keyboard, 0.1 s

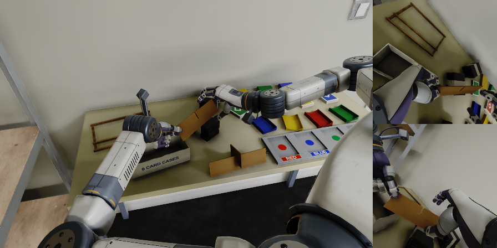R 63 510 713, -54 77 34, -62 -63 47, 68, tips 15 5 124, 23 88 125, 6 88 125, -10 40 66, -21 39 60. L -48 550 642, 78 43 47, 62 -63 -46, 0, tips 15 -39 124, 24 -51 125, 6 -52 125, -10 -42 57, -22 -42 52. Base. Camera 671, -2 63 78, 100 3 0

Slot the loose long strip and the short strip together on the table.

R> d3 f2 s3 k3 q2 l1 x1 L> d6 f1 s3 i2 e1 j2
